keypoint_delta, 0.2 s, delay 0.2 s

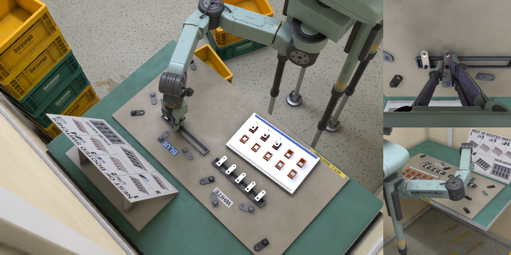R -163 1334 673, -5 100 -5, 69 0 -72, 14. Base. Camera 1376, -7 90 44, 100 8 0

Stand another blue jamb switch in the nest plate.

R501488501503500497495500505 B500500500
